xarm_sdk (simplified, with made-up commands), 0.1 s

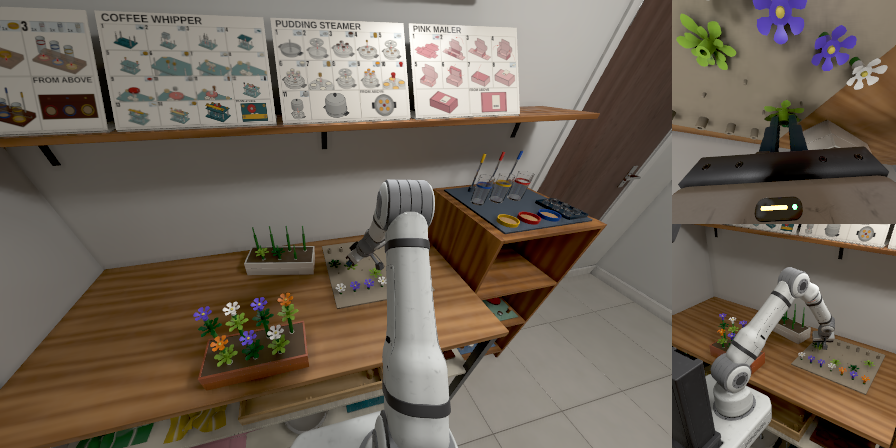R 688 -81 83, 41 27 -87, -56 83 0, 12. Base. Camera 10 131 765, 81 -18 -56, -21 -98 0
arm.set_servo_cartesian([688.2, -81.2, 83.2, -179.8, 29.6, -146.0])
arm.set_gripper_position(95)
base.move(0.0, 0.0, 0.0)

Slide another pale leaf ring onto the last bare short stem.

arm.set_servo_cartesian([702.2, -44.4, 117.4, -179.6, 29.4, -146.4])
arm.set_gripper_position(0)
base.move(0.1, 0.0, 0.0)
